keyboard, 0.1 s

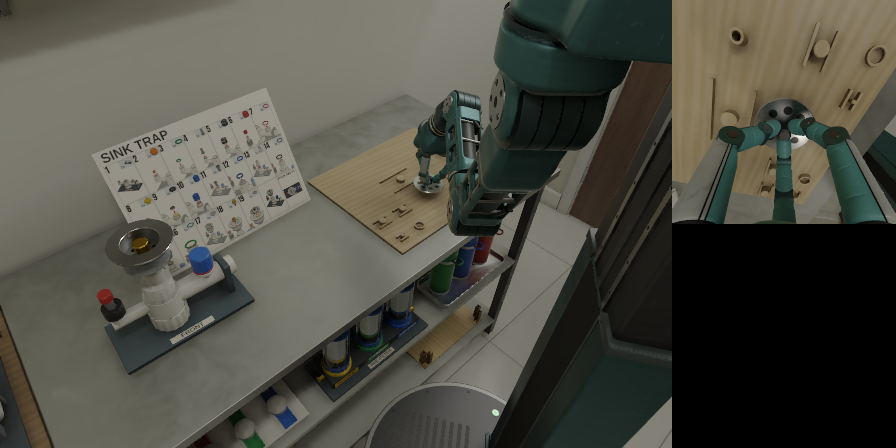R 226 729 962, 0 100 0, 46 0 -89, 11, tips 0 -13 153, 13 7 153, -12 7 152. Base. Camera 783, -1 68 73, 100 2 0

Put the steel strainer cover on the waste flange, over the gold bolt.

> a19 r4 s11 q2 x11
